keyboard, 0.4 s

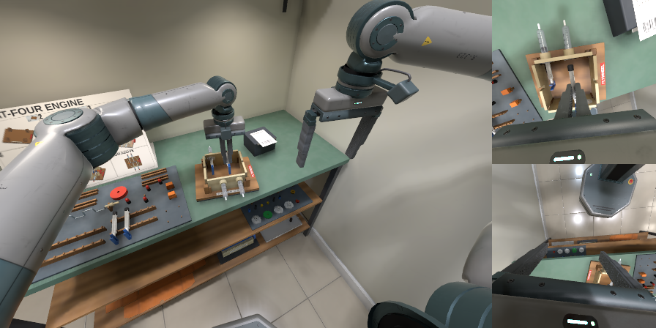R 201 304 349, 0 100 0, -97 0 -23, 128. L -70 469 522, 0 100 0, 97 0 22, 8. Base. Head -13 43. Camera 577, 0 69 73, 100 0 0

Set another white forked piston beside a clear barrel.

L> a1 f29 w4 x8
